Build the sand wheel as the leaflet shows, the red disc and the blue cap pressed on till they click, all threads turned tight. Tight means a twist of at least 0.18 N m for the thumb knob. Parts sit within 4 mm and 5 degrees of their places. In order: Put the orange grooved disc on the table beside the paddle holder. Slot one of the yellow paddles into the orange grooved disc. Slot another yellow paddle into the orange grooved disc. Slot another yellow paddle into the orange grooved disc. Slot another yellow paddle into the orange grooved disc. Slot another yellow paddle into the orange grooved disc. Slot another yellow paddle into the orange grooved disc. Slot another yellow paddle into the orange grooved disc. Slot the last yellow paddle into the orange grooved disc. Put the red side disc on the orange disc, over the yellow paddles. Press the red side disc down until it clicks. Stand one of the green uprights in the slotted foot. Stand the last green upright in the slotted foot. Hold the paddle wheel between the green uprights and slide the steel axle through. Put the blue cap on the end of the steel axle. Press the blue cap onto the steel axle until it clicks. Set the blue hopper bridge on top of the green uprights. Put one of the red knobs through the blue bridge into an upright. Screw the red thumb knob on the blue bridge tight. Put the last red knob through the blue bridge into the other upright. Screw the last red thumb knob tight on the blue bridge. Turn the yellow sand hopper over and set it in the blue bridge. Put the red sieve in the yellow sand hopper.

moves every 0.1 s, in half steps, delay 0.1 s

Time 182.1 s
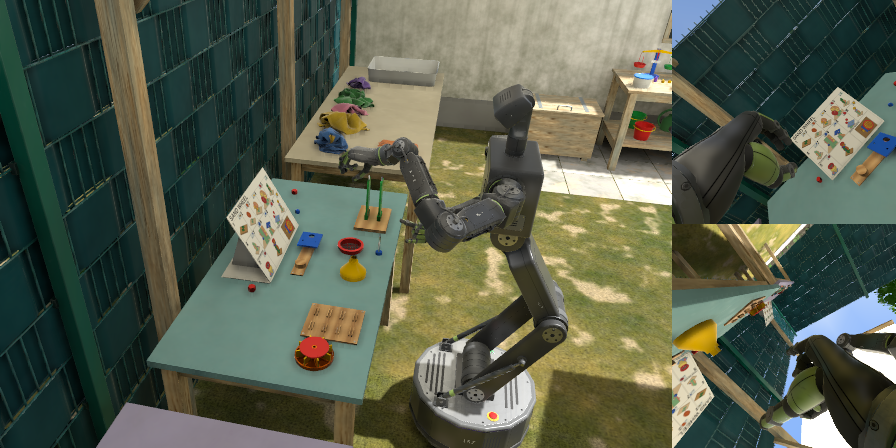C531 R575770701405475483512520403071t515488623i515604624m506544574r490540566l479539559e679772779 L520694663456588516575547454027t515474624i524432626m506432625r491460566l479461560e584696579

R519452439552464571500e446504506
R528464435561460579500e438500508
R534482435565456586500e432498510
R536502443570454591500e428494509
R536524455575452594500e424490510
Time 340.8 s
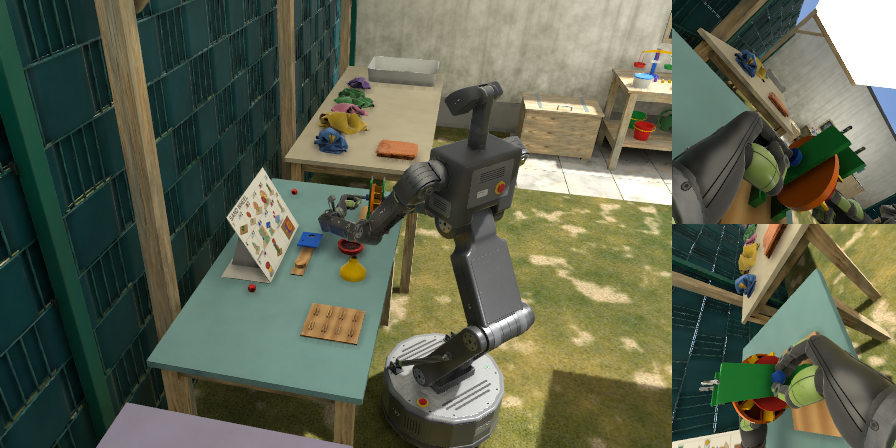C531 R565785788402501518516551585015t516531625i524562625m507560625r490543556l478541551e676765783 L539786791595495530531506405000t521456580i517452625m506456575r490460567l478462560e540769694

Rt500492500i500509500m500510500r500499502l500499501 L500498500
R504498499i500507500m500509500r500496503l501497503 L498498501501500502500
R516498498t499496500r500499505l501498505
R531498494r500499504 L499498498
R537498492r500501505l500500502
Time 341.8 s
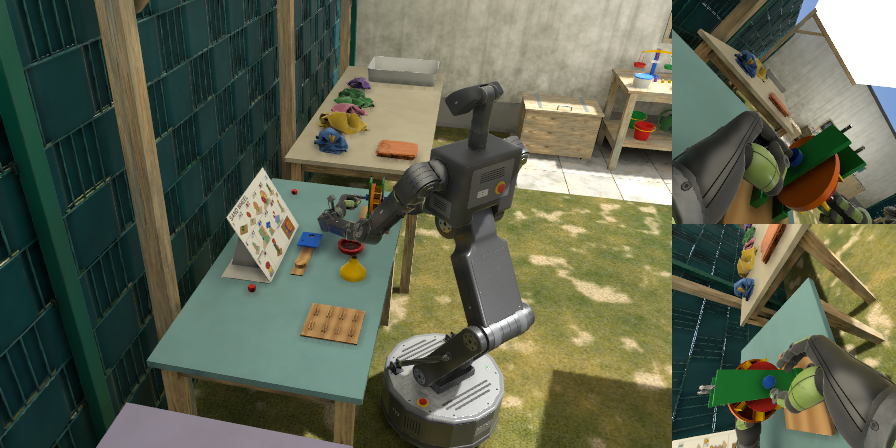C531 R573785786402501518516551585032t515523625i524570625m507571625r490540565l478540558e683764783 L539786791595496530531506405000t521456580i517452625m506456575r490460567l478462560e540768694

hold
hold
hold
hold
hold
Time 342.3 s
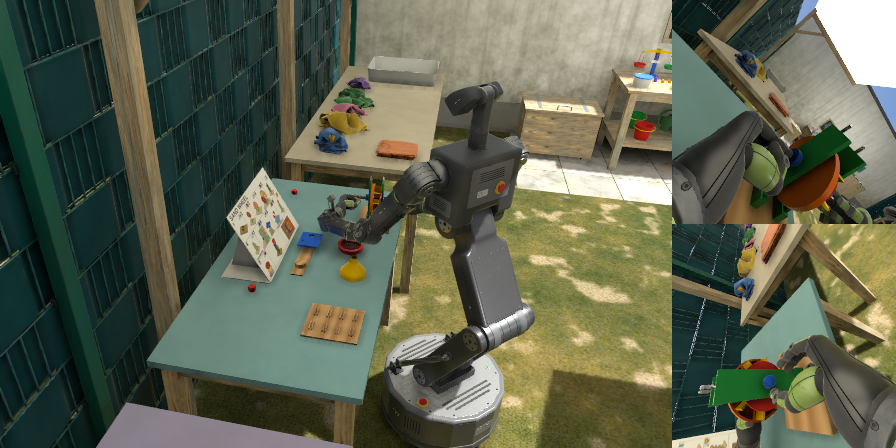C531 R573785786402501518516551585032t515523625i524570625m507571625r490540566l478539559e683764783 L539786791595496530531506405000t521456580i517452625m506456575r490460567l478462560e540768694

hold
hold
hold
hold
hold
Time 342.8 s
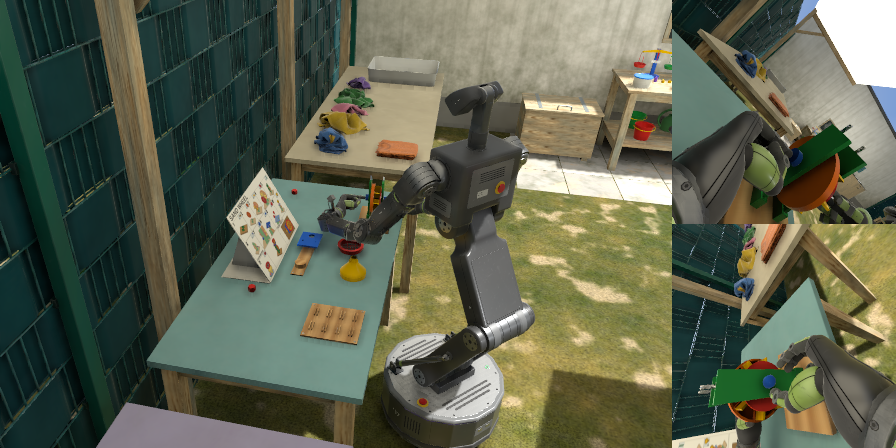C531 R573785786402501518516551585032t515523625i524570625m507571625r490540566l478539559e683764783 L539786791595496530531506405000t521456580i517452625m506456575r490460567l478462560e540768694

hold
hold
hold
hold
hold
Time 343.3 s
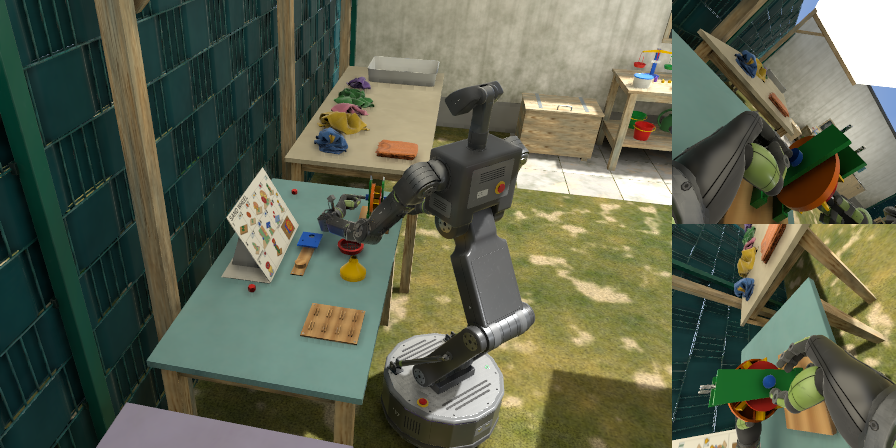C531 R573785786402501518516551585032t515523625i524570625m507571625r490540566l478539559e683764783 L539786791595496530531506405000t521456580i517452625m506456575r490460567l478462560e540768694

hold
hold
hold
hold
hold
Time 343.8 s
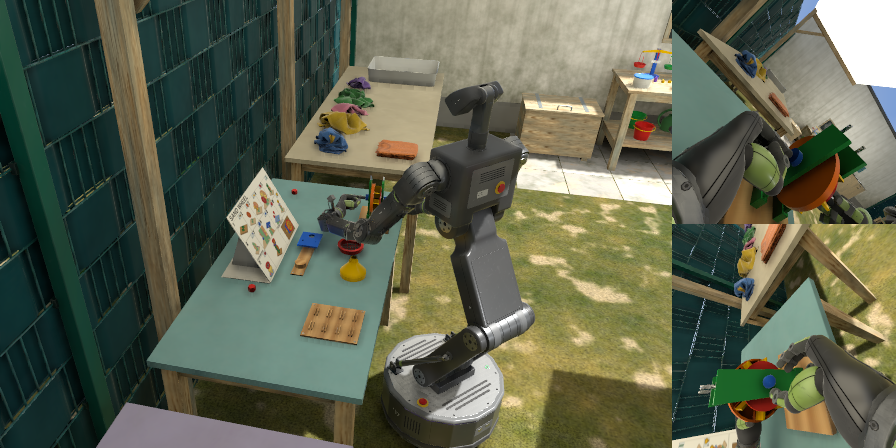C531 R573785786402501518516551585032t515523625i524570625m507571625r490540566l478539559e683764783 L539786791595496530531506405000t521456580i517452625m506456575r490460567l478462560e540768694

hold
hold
Rt502501500i500503500
Rt523508499i501515501m500509503r500499504l501500501
Rt545530489i502546492m500527504r499504528l501499510
Rt549550472i502556482m499559494r494541553l494516537
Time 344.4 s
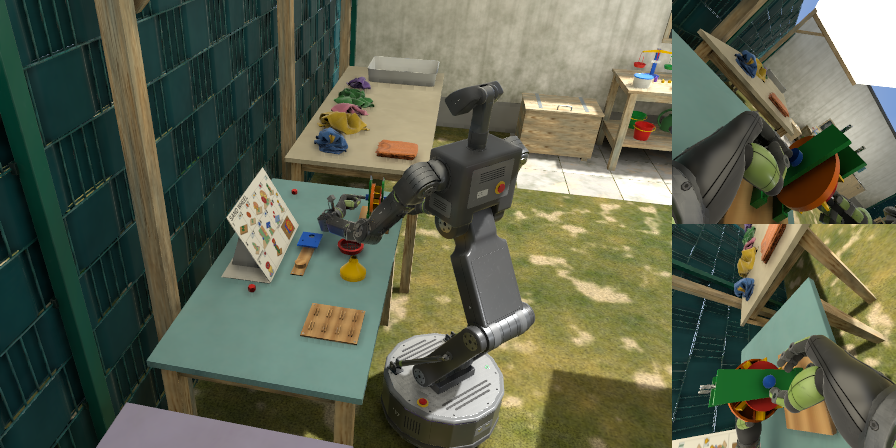C531 R573785786402501518516551585034t521525625i524575626m507573626r490540567l478539560e683764783 L539786791595496530531506405000t521456580i517452625m506456575r490460567l478462560e540768694

Rt528562458i501552474m498569477r492594535l484555541
Rt499555458i500527482m498547479r492598503l480579516
Rt486535473m498524482r498564479l485567490
Rt488515489i501506493m499509491l495533482
Rt492504499r501506494l500510491
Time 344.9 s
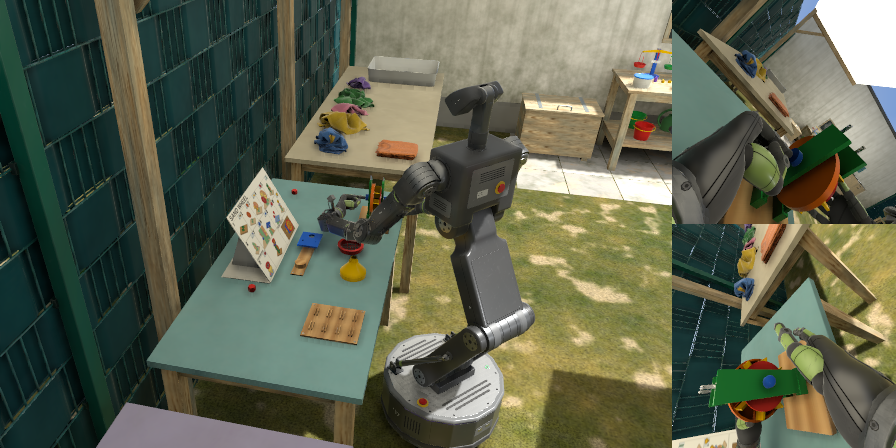C531 R573785786402501518516551585029t563600576i526638602m505648608r481639604l460612595e683764783 L539786791595496530531506405000t521456580i517452625m506456575r490460567l478462560e540768694

R498498501502502499500r500503497l501503496
R492496502508508498500 L502496499
R481494505515516496500r500502497e456514489
R467494509527524491500
R456492512534532489500
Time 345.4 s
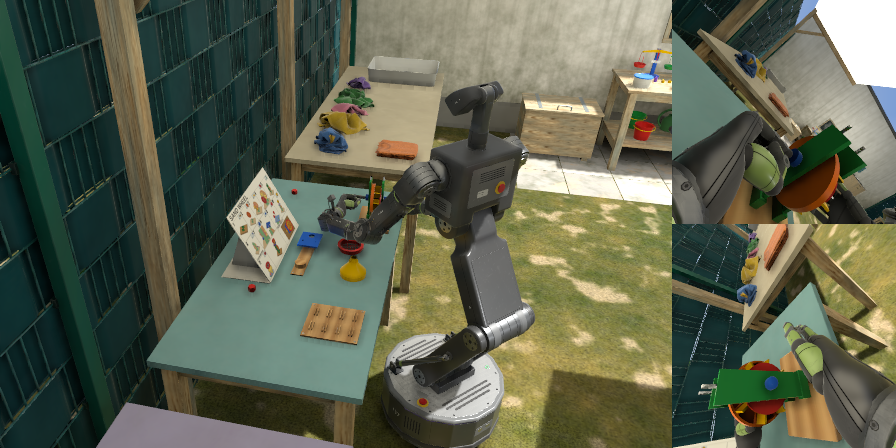C531 R571785787403502524522545586030t555604575i527643597m504653602r482645598l460622585e679766781 L539786791595496530531506405000t521456580i517452625m506456575r490460567l478462560e540768694

R450490513538538488500r500501498
R448490514538538488500r500501498
R452492515534534489500r500502497
R459492511527528491500r500502497e415496469
R467494509517518493500
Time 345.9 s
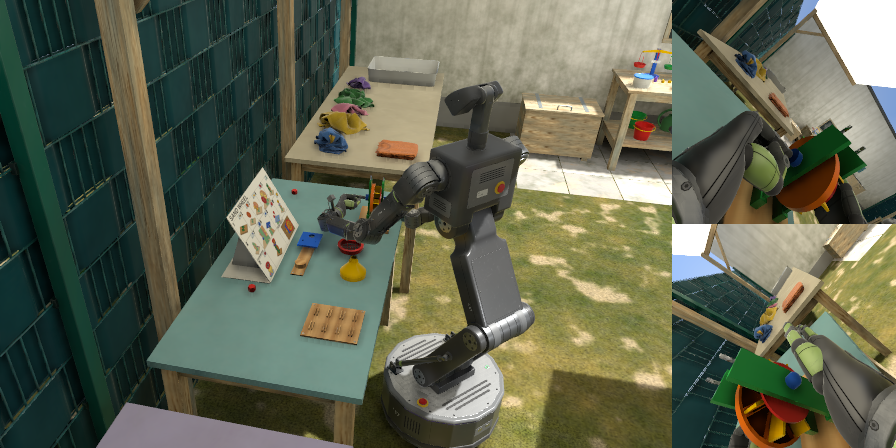C531 R558783793416499554553511584030t555604575i527643596m504653602r483643601l460623585e653771770 L539786791595496530531506405000t521456580i517452625m506456575r490460567l478462560e540768694

R473496507510508497500
R481498505
R486498502
R490498501
R494498502
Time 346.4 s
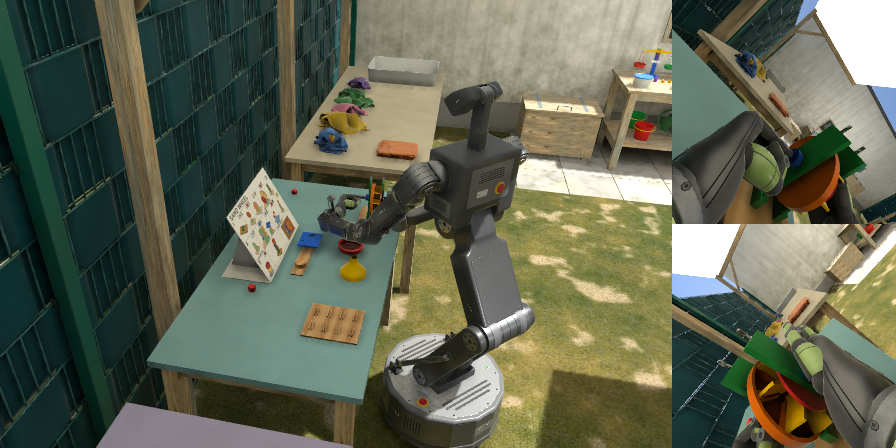C531 R550782795420496560560502580030t555604575i527643596m504653602r483642601l460623585e642769766 L539786791595496530531506405000t521456580i517452625m506456575r490460567l478462560e540769694

R498498501 L504498499
R499498498 L506498498
R498498499 L510498497
R496496499 L512498497
R496494499 L512498499
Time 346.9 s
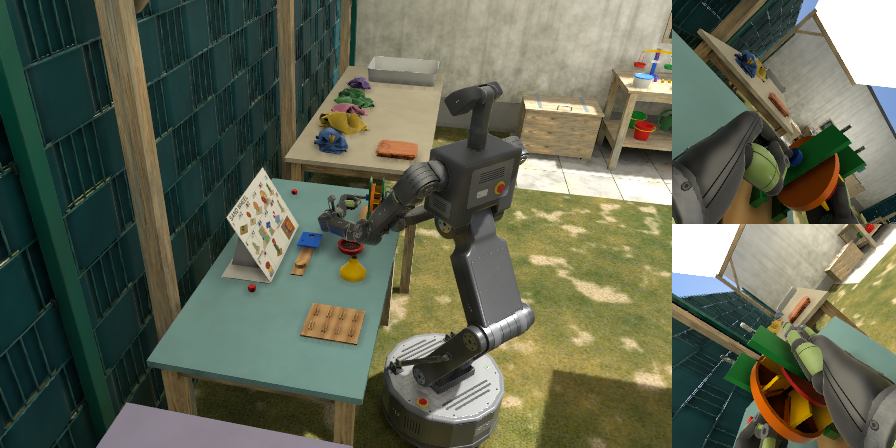C531 R549782795420496560560503580030t555604575i527643596m504653602r483642601l460623585e640769766 L539786791595496531531506405000t521456580i517452625m506456575r490460567l478462560e540769694

R494494500 L514498498i500501500
R492494500 L518500497498502501500
R490494501 L518500497
L520500499
hold
